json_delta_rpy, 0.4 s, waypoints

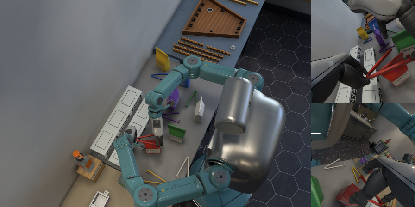R 388 108 229, -1 0 -100, -44 90 0, 82, tips 15 -2 125, 21 95 125, 4 96 125. L 507 172 201, -6 1 -100, -46 89 4, 5, tips 15 -35 125, 21 -60 126, 4 -50 123. Base. Camera 98 562 1641, 25 -38 -89, -90 -43 -6

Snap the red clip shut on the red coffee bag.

{"right": {"position": {"x": -1.6, "y": 2.8, "z": -12.0}, "rotation": {"roll": 0.2, "pitch": -0.5, "yaw": 1.3}, "thumb": {"thumb_x": 0.2, "thumb_y": -0.4, "thumb_z": 0.0}, "index": {"index_x": 0.0, "index_y": 0.1, "index_z": 0.0}, "middle": {"middle_x": 0.0, "middle_y": 0.2, "middle_z": 0.0}}, "left": {"position": {"x": 0.0, "y": 0.0, "z": 0.1}, "grip": 0.00, "thumb": {"thumb_x": 3.4, "thumb_y": -14.2, "thumb_z": -4.3}, "index": {"index_x": -1.4, "index_y": 15.0, "index_z": -5.3}, "middle": {"middle_x": 0.0, "middle_y": -0.1, "middle_z": 0.3}}}
